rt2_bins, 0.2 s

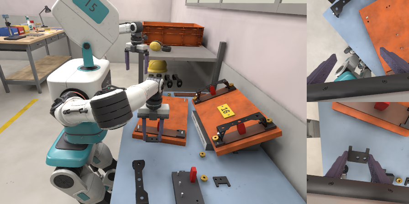R 364 -167 961, 0 -1 -100, 100 -4 0, 58. L 271 330 1110, 0 0 -100, 87 -50 0, 128. Base. Camera 328 -824 1497, 5 88 -47, 100 -3 4

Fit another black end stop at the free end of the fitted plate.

0 120 148 128 127 128 69 160 128 128 128 128 128 128 0 128 128 128
